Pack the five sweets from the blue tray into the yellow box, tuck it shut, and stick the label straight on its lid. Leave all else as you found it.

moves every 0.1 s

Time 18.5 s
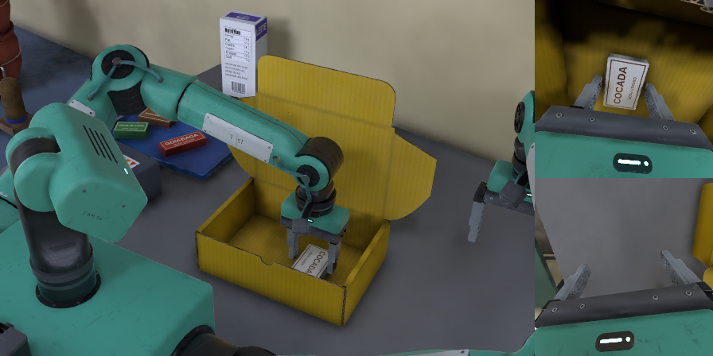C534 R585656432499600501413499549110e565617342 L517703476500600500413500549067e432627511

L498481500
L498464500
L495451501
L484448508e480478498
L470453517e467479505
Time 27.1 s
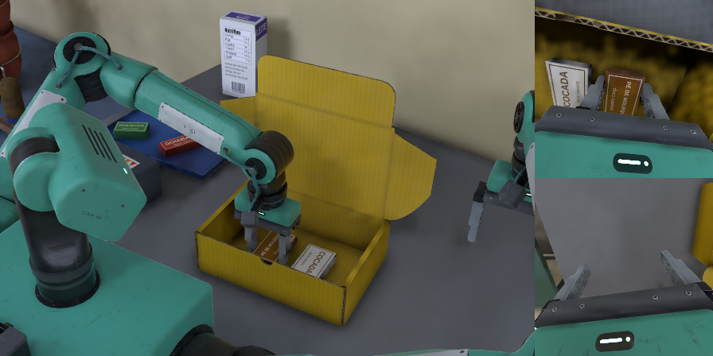C534 R585656432499600501413499549110e565617342 L496704481500600500413500549056e415625520

L499505500
hold
L498499500
hold
hold
L499499500500500500511
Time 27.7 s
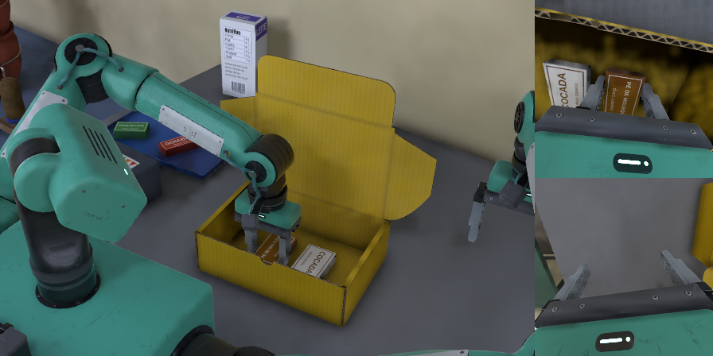C534 R585656432499600501413499549110e565617342 L496705481500600500413500549056e415626520

hold
hold
L498499499
L498498499
L499491499
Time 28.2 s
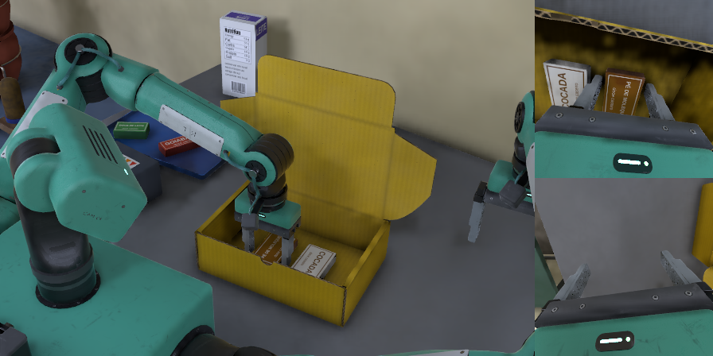C534 R585656432499600501413499549110e565617342 L496704481500600500413500549067e415626520

L499482500
L498466500
L496452501e490481493
L488447505500497500500e481478493
L477449512500493500500e470480497
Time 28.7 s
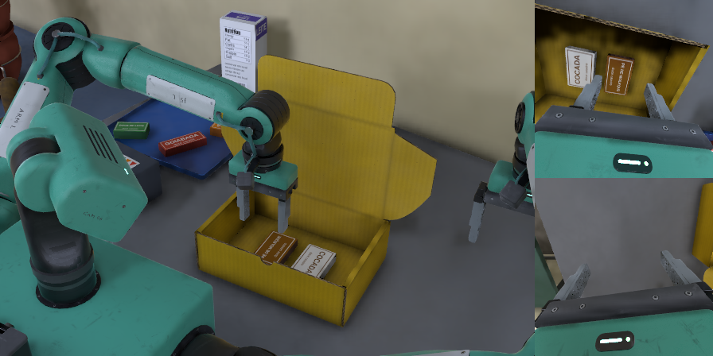C534 R586656432499600501413499549110e565617342 L493682483500600500411500546067e409618518

L462465522500488500500e456488504
L449484530500485500500e445495509
L444495533500483500500e441501509
L444498533500482500500e440505506
L444499532500482501500e440508503
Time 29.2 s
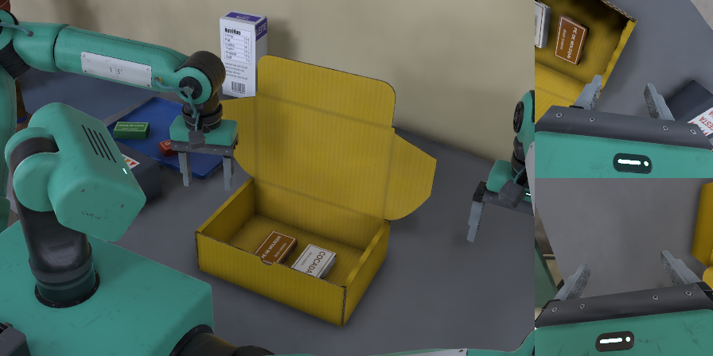C534 R585656432499600501413499549110e565617342 L465675500501600500401501517067e378615521

L444499532500483501500e441510500
L445500532500483500500e443513497
L446500535500482500500e445516495
L458499543500480501500e460516496
L473500551500478501500e478513499
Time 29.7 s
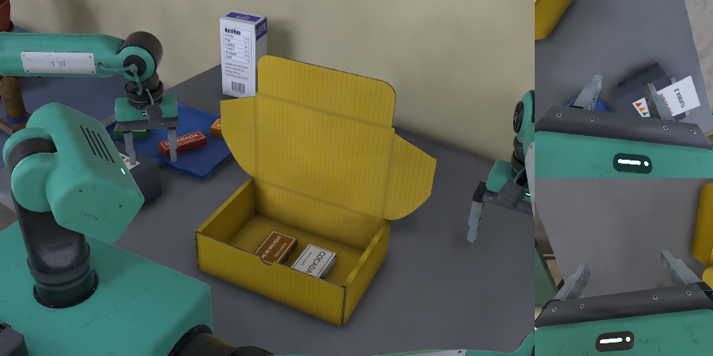C534 R585656432499600501413499549110e565617342 L441675519501600499401501485067e347623520

L497500556500479501500e503505504
L517499558501481501500e525499509
L529499557501482501500e538497512
L531499556501483500500e543498512
L530500557501483500500e547500511
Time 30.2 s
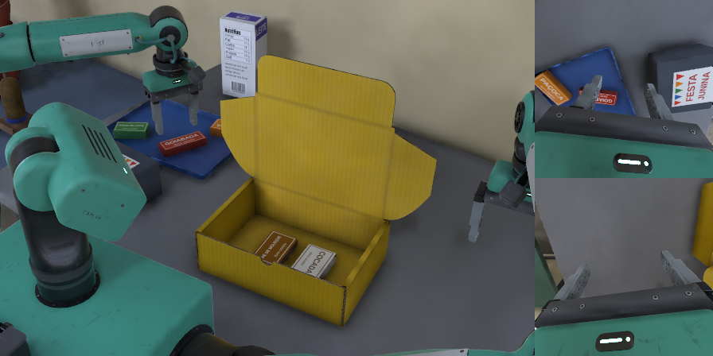C534 R586656432499600501413499549110e565617342 L448675550500600499413499450067e359624524

L529500557501483500500e549503510
L529499559501482499500e553507510
L528500558502482499500e557510509
L526502555502483500500e560514506
L524503551501484500500
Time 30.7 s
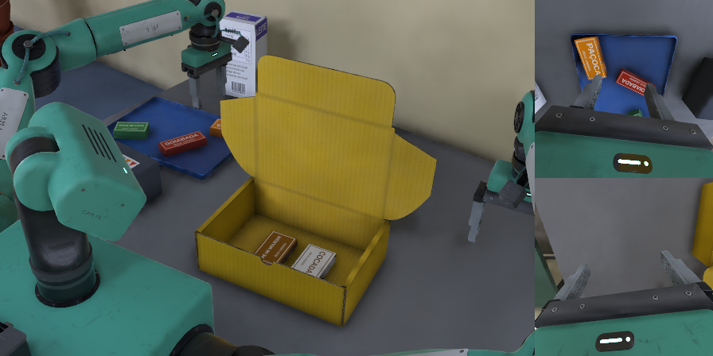C534 R585656432500600501413499549110e565617342 L464676584500600499437499422067e387628528

L521514543501484500500
L517528535502482500500
L510530522502485500500
L505524509501491500500
L501513500501496499500
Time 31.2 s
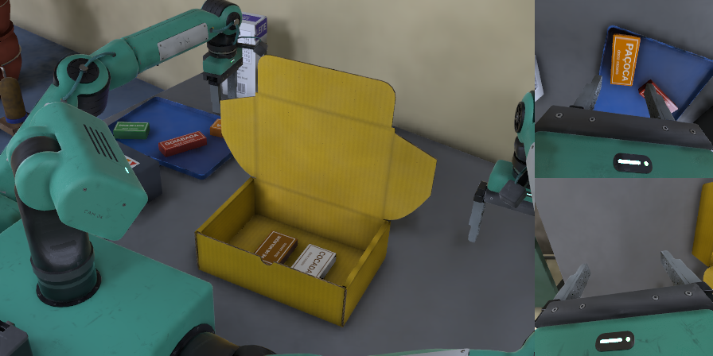C534 R585656432499600501413499549110e565617342 L471688598499600499459499409067e407640529

hold
hold
hold
hold
hold
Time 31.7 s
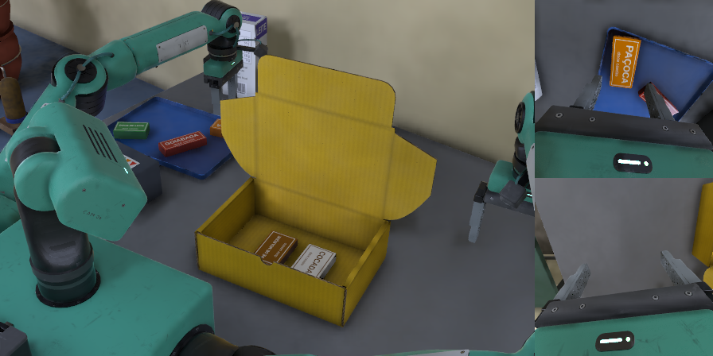C534 R586656432499600501413499549110e565617342 L471689598500600500459500409067e406640530

L497504501500499500490
L496510502500498500500
L495520502500497500500
L494527503500497500500
L495526502
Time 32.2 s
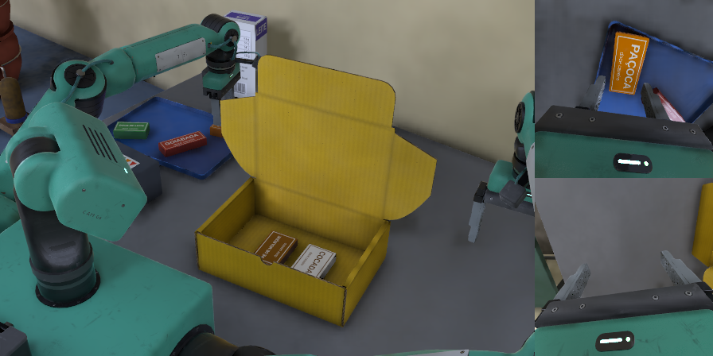C534 R585656432499600501413499549110e565617342 L470697599500600500463500407057e405644531

L498519500
L499514498
L499511498
L498506499
hold
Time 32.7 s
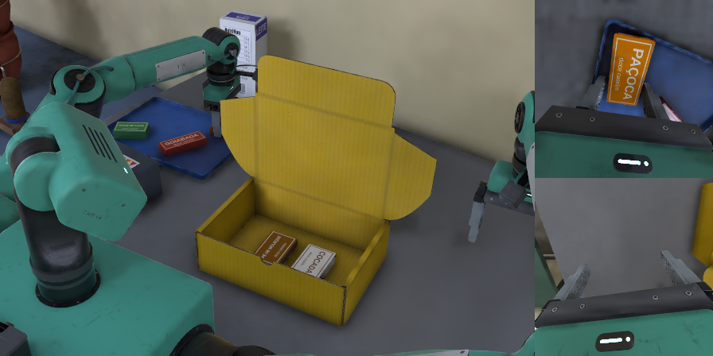C534 R585656432499600501413499549110e565617342 L469706599500600500463500407057e403647532

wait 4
L498499499
hold
hold
hold
L498499499500500500488
hold
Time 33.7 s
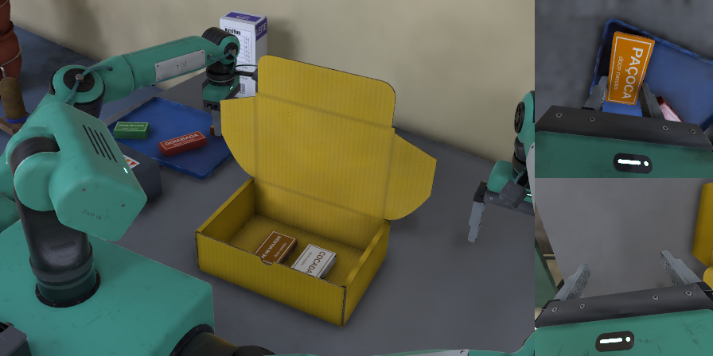C534 R585656432499600501413499549110e565617342 L469705599500600500463500407047e403647532

hold
L499499499500500500496
L499494499500501500500
L498486499500503500500
L498472499500507499500
L498455498500512500500
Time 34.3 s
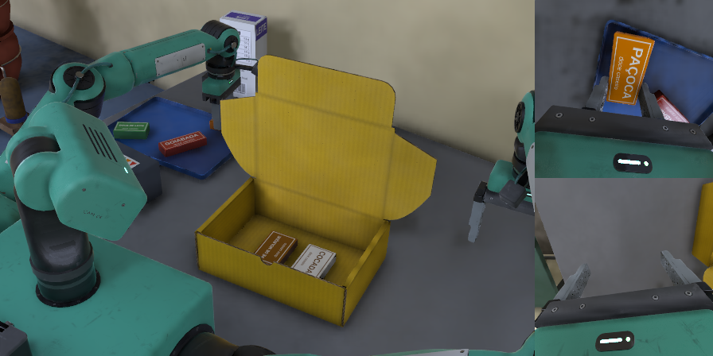C534 R586656432499600501413499549110e565617342 L469701599500600500460500409046e404645532

L495446490500517500500e504476491
L491446477500521500500
L485457464500521500500
L481478453500518500500
L479492445500518500500
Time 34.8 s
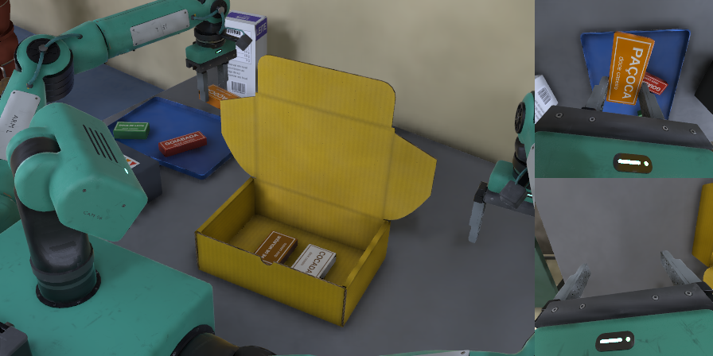C534 R585656432499600501413499549110e565617342 L464676585500600501429500430046e389629528

L478498440499518500500e448487495
L477500437498518500500e452490493
L477500436499518500500e457494492
L477500436499518500500e461497492
L477500436499517500500e465498492
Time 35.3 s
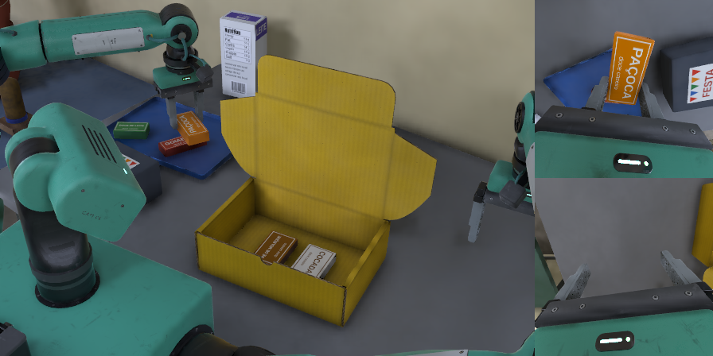C534 R585656432499600501413499549110e565617342 L453675554500600501410501456046e362623524

L479500436499518500500e472499492
L488500435499520500500e483498494
L503500438499521501500e502494497
L526500447499521501500e528491502
L546501456499520500500e549489505
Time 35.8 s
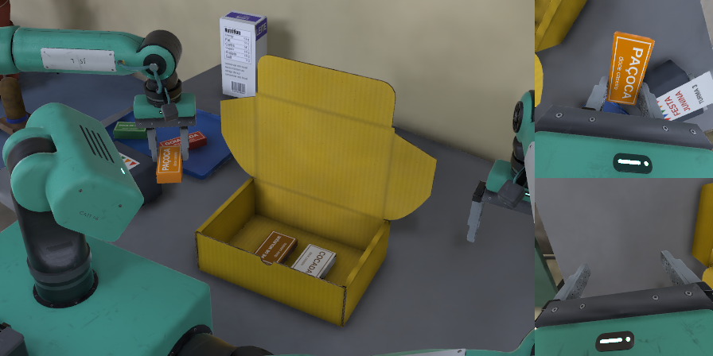C534 R585656432500600501413499549110e565617342 L451675518500600501400500496046e358620521

L557501464499519500500e560490504
L559500469499518500500e564493502
L559500469499518499500e565497498
L558501470500518499500e564500495
L558506470500518499500e565505493
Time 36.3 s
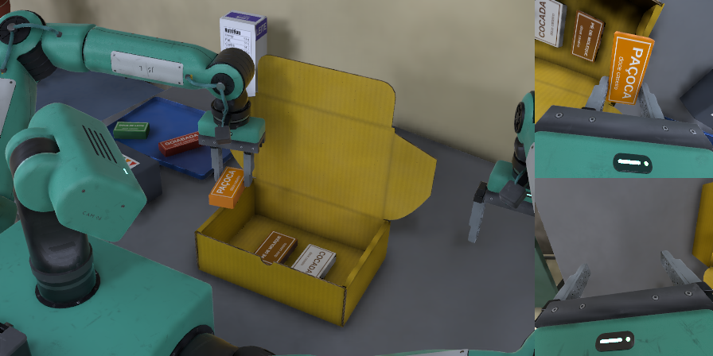C534 R586656432499600500413499549110e565617342 L480675502499600500404499528046e393616520

L552515474500516499500e558510493
L537534482500511499500e544518498
L522545488500507499500e530522503
L508541495e516519505
L500531499e508515505
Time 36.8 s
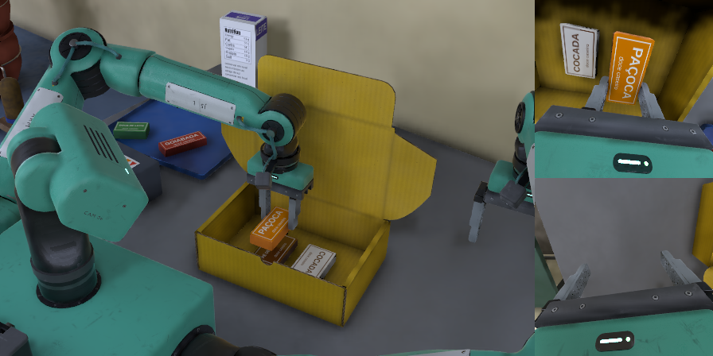C534 R586656432499600501413499549110e565617342 L502693491499600500413499549046e414624519

L498522500e504512505
L499515500e504509503
L499507499e503505502
Le502502501
hold
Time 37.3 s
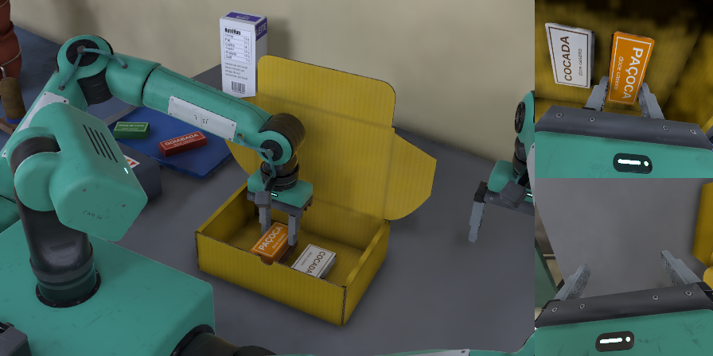C534 R586656432499600501413499549110e565617342 L502700491500600500413500549046e415627521

L498499500
hold
hold
L499499500
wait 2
L498499500500500500512
hold
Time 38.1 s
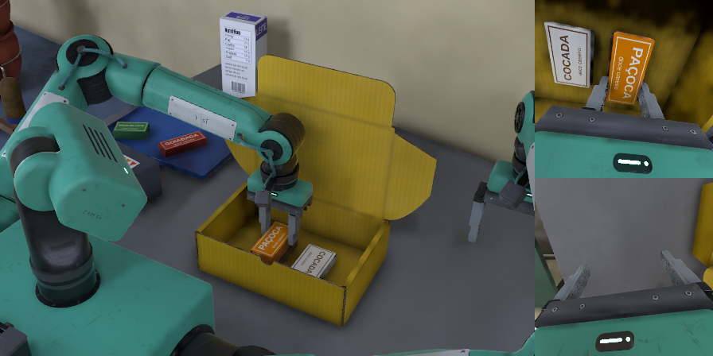C534 R585656432499600501413499549110e565617342 L502701491500600500413500549047e415627521

hold
hold
hold
L499494500
L499486500
L498471500
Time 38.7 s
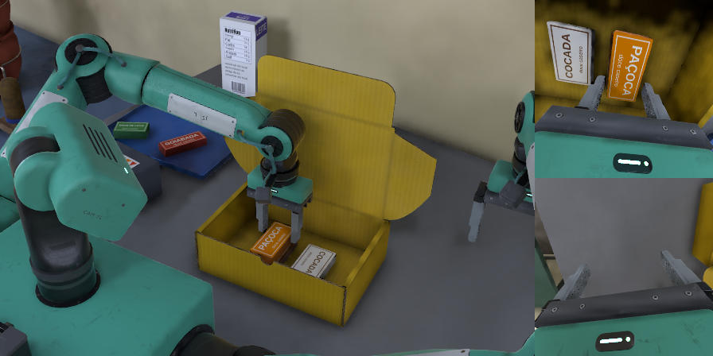C534 R586656432499600501413499549110e565617342 L502698491500600500413500549058e415626521

L496456500e492483493
L484451506e480480495
L469455513e466484501
L454470521500499500500e454492508
L445488525500497500500e446500512
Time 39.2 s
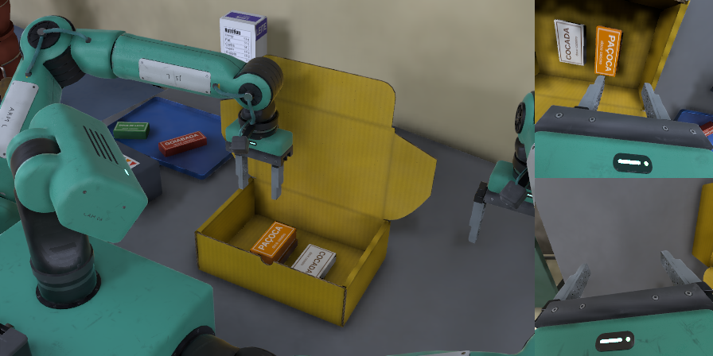C534 R585656432499600501413499549110e565617342 L490676497500600500412500548058e399618520

L442498527500491500500e442503510
L442500527500485500500e441505506
L442500529500479500500e441506502
L445500532499474501500e444506498
L451500539499472501500e452509497
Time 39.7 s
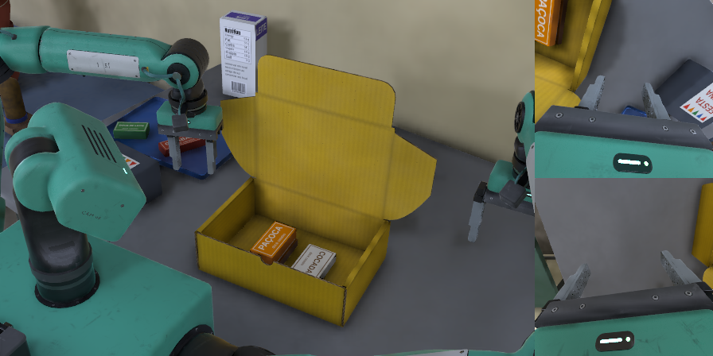C534 R585656432499600501413499549110e565617342 L458675514501600500402501518058e365620523

L458499546500471501500e460511497
L464499552501471500500e469510497
L469499555501471500500e477509498
L471500557500471501500e485509499
L471500558500472501500e490508500
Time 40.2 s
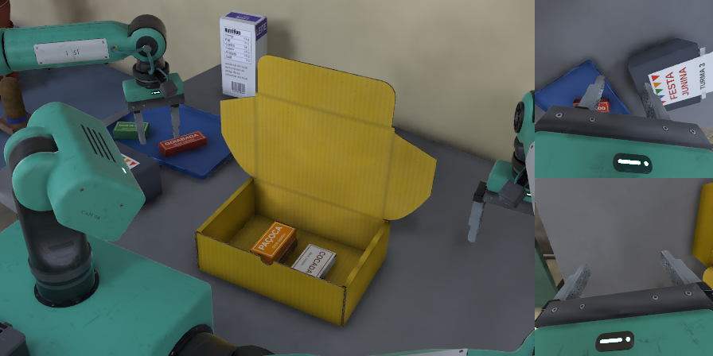C534 R585656432499600501413499549110e565617342 L441675539500600500405500468058e348626522

L471499559501472500500e493506501
L472499557501472500500e498505502
L472500557501472500500e503505504
L472500558501472500500e508504505
L473501557500471500500
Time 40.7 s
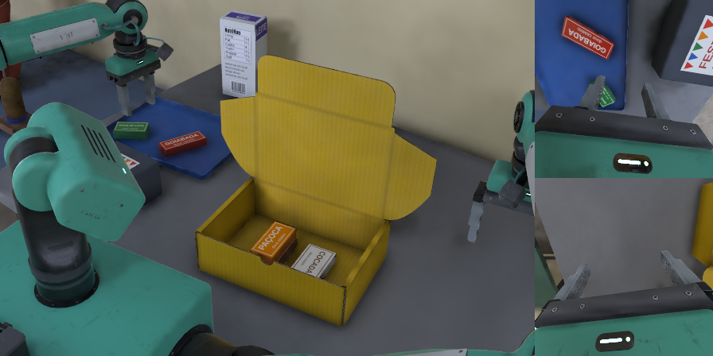C534 R585656432500600501413499549110e565617342 L423676575500600499440500420058e346629523

L474504555501471500500
L478514547501470501500
L483527534501471501500
L491528519501478500500
L497522508501486500500
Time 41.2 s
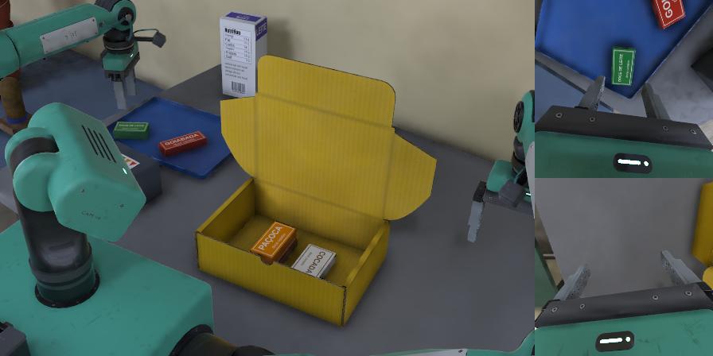C534 R585656432499600501413499549110e565617342 L413686597500600499488499401058e351634527

L499512501501493500500
L500504499
hold
hold
hold
hold
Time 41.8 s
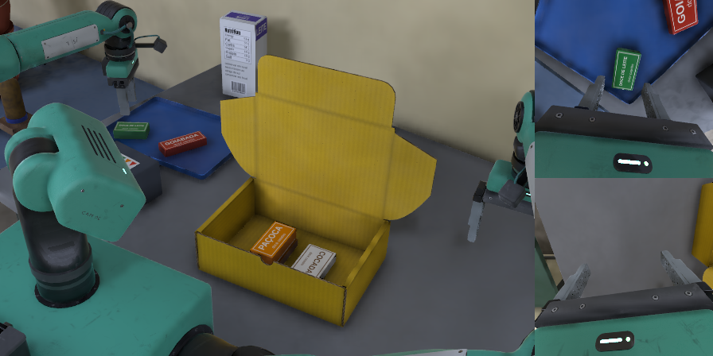C534 R585656432499600501413499549110e565617342 L413689597500600500494500400058e351636527

L500499498
hold
hold
L500504499500500500507e503499501
L500510499e502501501
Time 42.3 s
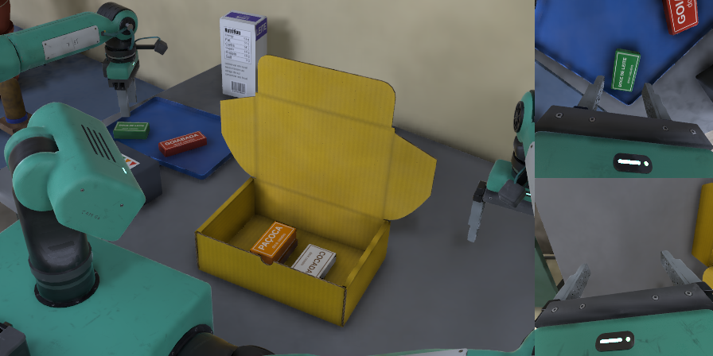C534 R585656432500600501413499549110e565617342 L414691597500600500494500400065e351635527

L500519498
L499526499
L499525499500499500500
L499521499
L499515499
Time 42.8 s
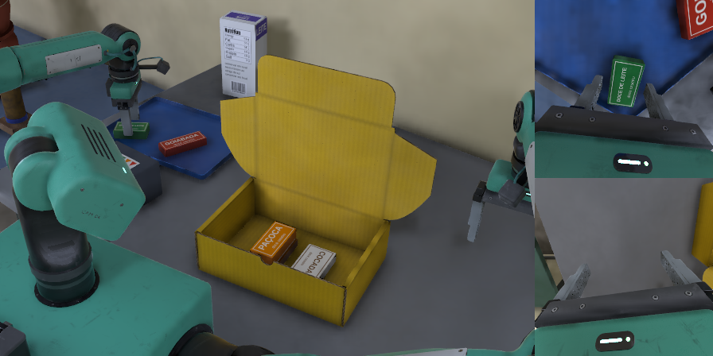C534 R585656432499600501413499549110e565617342 L414703597500600500495500400065e350640529

L499510499
L500505499
hold
hold
hold
L499499499500500500477
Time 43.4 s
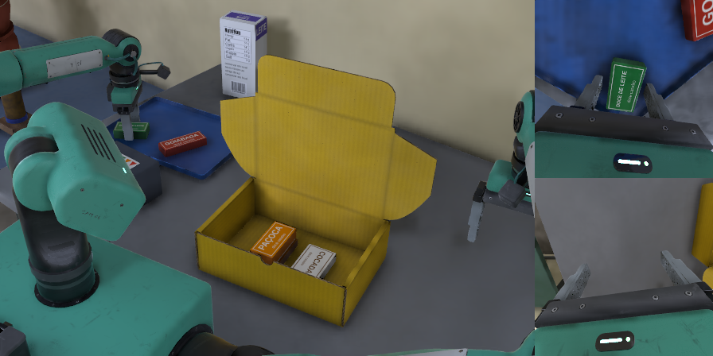C534 R585656432499600501413499549110e565617342 L414705597500600500495500400065e350641529

hold
hold
hold
L499494499500502500500
L499487499500505500497
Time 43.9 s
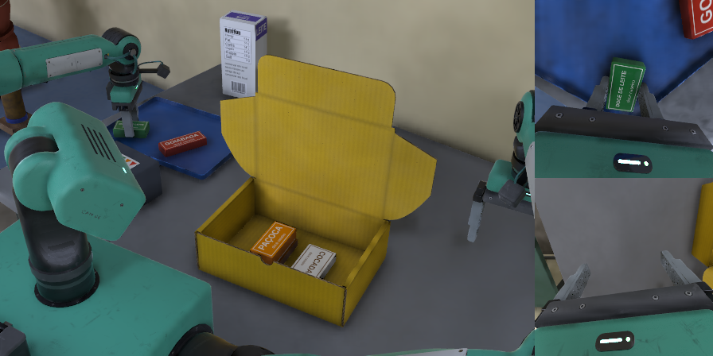C534 R585656432499600501413499549110e565617342 L413704597500600500492500400044e350641529

L500473499500509500500
L500457498500515500500e506485496
L502446492500522500500e505481494
L505446482500527500500e501481492
L511458468500528500500e495484491
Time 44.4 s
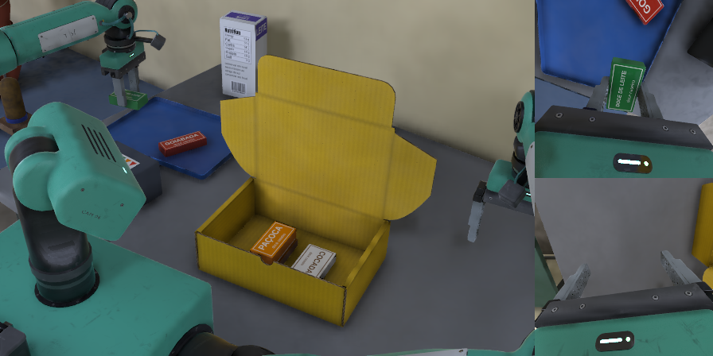C534 R585656432499600501413499549110e565617342 L416680592500600500456500410044e350633526

L517476452500528500500e489489491
L520489442500527500500e485494491
L521497440500525500500e488497493
L522500438500524500500e492497495
L523500438499524500500e497496497
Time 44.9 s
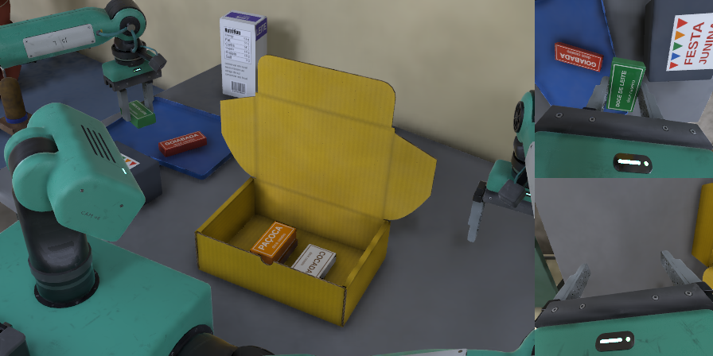C534 R585656432499600501413499549110e565617342 L427675560500600501418500443044e343629521

L523500438499524500500e501495498
L522500438499524500500e505494499
L524500438499525500500e510493501
L527500441499524500500e518491503
L532501445499524500500e527489504
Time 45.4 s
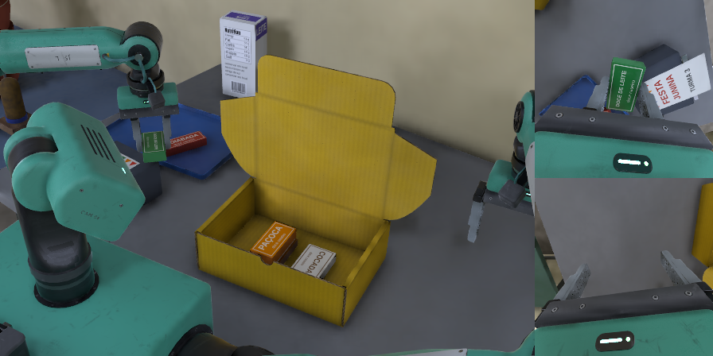C534 R585656432500600501413499549110e565617342 L441675527499600501401500487044e347624520

L540501450499525500500e539488506
L548500456499525499500e549488507
L553500461499525499500e557490507
L555500465499524500500e561493505
L555500466499522500500e563495501
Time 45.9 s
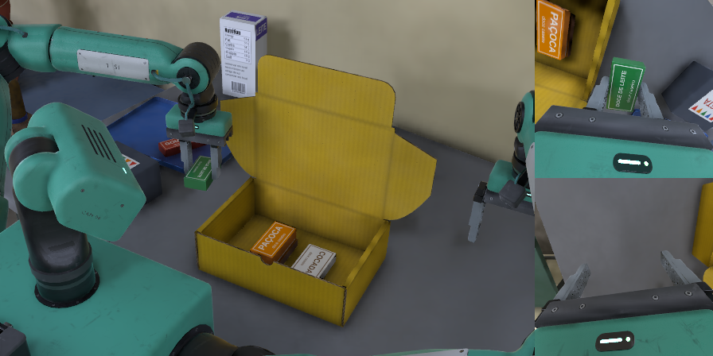C534 R585656432499600500413499549110e565617342 L469675505499600500406499534044e374618523

L555500466500518499500e562496496
L554500467500512499500e560497492
L554500466500507499500e561498487
L554499467500503499500e560498483
L554503467e559501480
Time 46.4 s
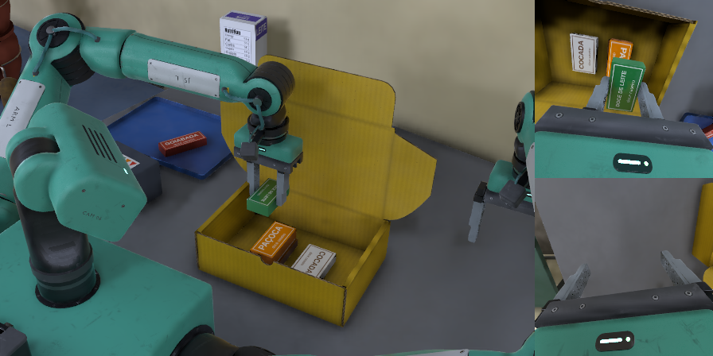C534 R585656432500600501413499549110e565617342 L499675486499600500413499550044e408615516

L553509468e557505478
L543521474e548512482
L528537483e534518492
L514543492e522520499
L503536498e511516503
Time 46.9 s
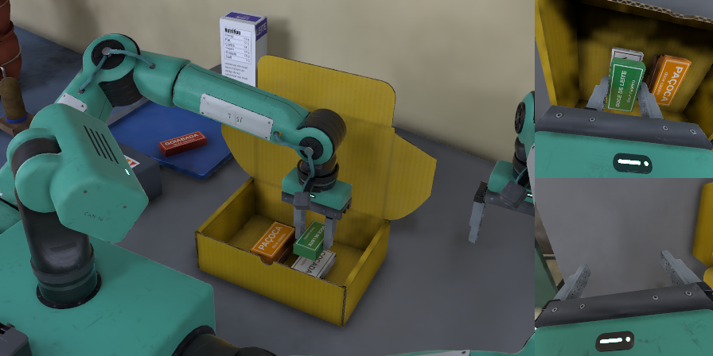C534 R586656432499600501413499549110e565617342 L517692476499600500413499549044e430621509

L499527500
L499519500
L499512499
hold
L498500500
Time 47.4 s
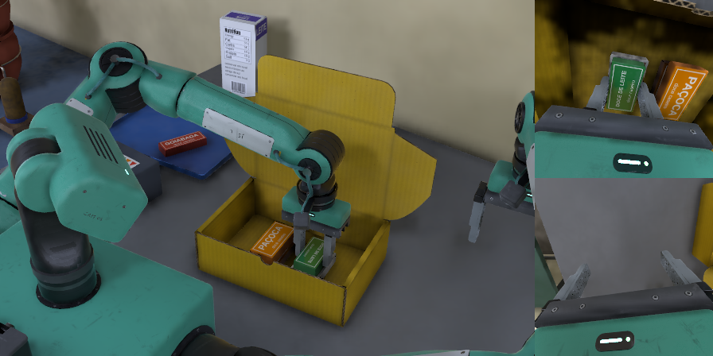C534 R586656432499600501413499549110e565617342 L517700476500600500413500549044e432626510

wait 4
L498499500
hold
hold
hold
L499499500500500500511
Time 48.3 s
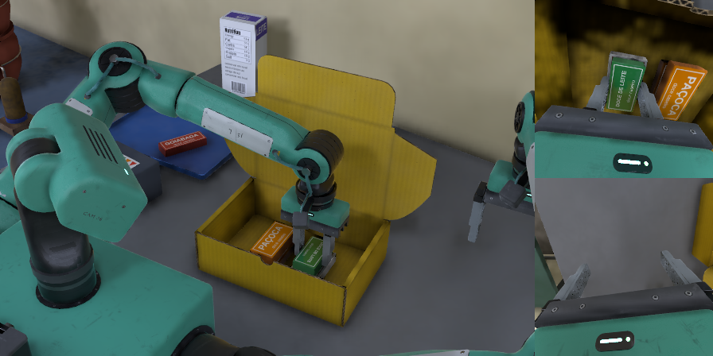C534 R585656432499600501413499549110e565617342 L517700476500600500413500549044e432626510

hold
L498499499
hold
L498494500
L499486500
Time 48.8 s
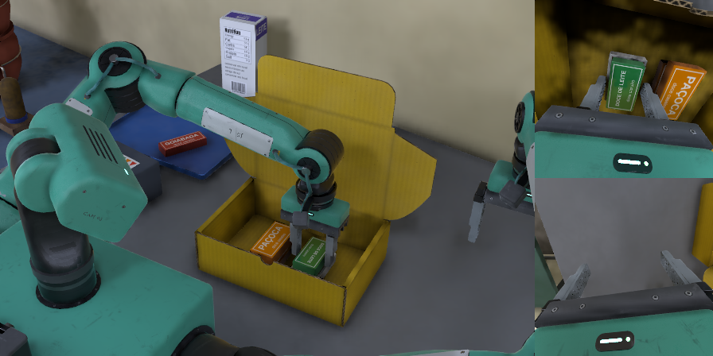C534 R585656432499600501413499549110e565617342 L517700476500600500413500549055e432625510

L497471500
L495455501e491482494
L484451508e480479499
L466458518e464483510
L451472528e451489518
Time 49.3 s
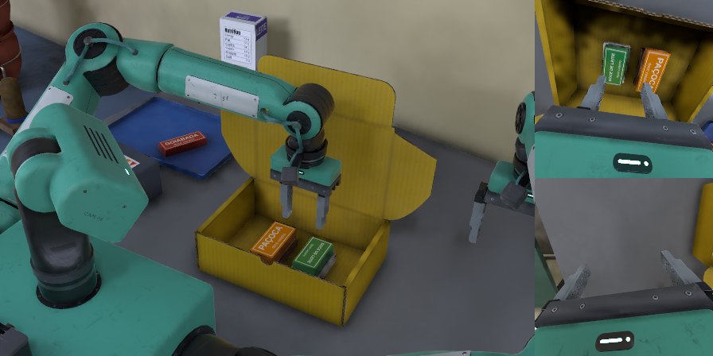C534 R586656432499600501413499549110e565617342 L510678480500600500413500549055e421616511

L443488533e445497522
L441497533500499500500e442503522
L442500533500498500500e442505519
L442500533500493501500e440506514
L440500534500485501500e438506509
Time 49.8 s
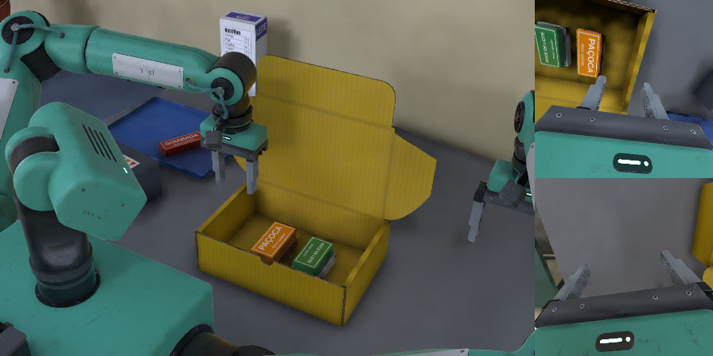C534 R585656432499600501413499549110e565617342 L479675499501600500410501545055e388617522

L442500532500477501500e440505503
L445500530500470501500e444504498
L449500528500467500500e449505495
L452499527500466500500e452506493
L455499527500467501500e458507492
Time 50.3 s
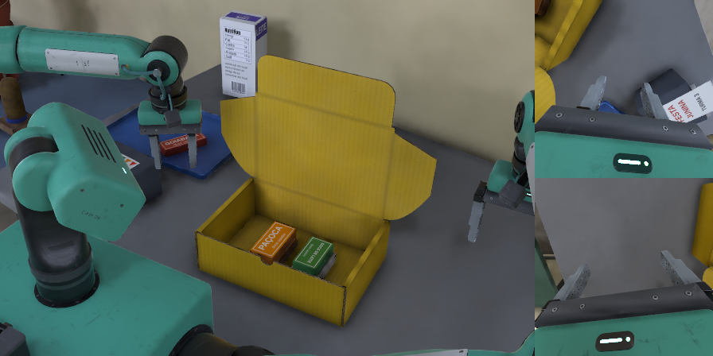C534 R585656432499600501413499549110e565617342 L450675516501600500400501490055e356619521

L458500529500466501500e462508491
L466500532500466500500e471508493
L476499536500467500500e484505496
L488499541500467501500e498501500
L500499545500467501500e511498504
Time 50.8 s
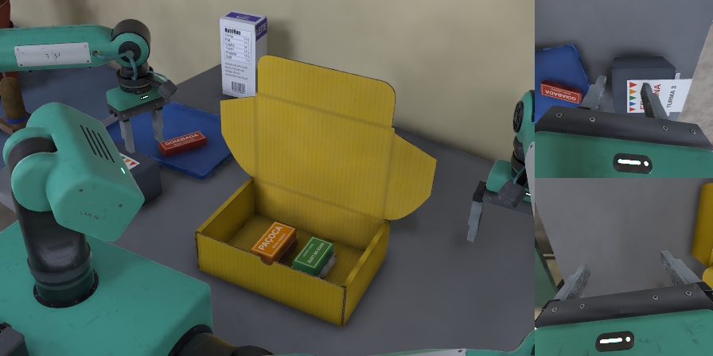C534 R585656432500600501413499549110e565617342 L434675536500600499427500431055e343623518

L509499548501467500500e521496507
L512499551501466500500e528495508
L513499551501467500500e532496509
L514500551501467500500e536497510
L514502548501467500500e537500510
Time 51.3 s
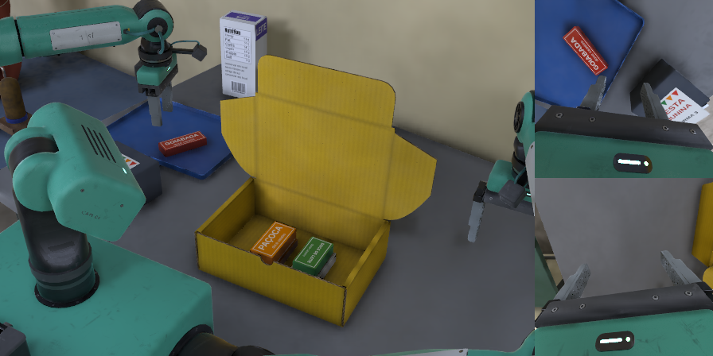C534 R585656432500600501413499549110e565617342 L440675564499600500484500401055e357621522

L513506543501467500500e536503510
L511513536501467499500e529512512
L508523527501468499500e520518513
L504527516500473500500e513516510
L502522506500482500500
